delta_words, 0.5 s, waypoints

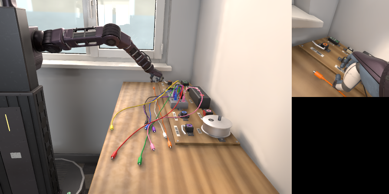R 84 358 1209, 5 96 26, 99 -8 11, 11, tips 15 22 90, 14 56 92, 6 37 62, -8 34 56, -18 33 50. Base. Camera 420, 1 36 93, 100 -3 0

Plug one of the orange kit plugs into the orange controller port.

R left 14 down 34 away 26 tipaway 11 cw 4 tipleft 5 close 1t500499500i500500500m500500499l500500500 B500500500
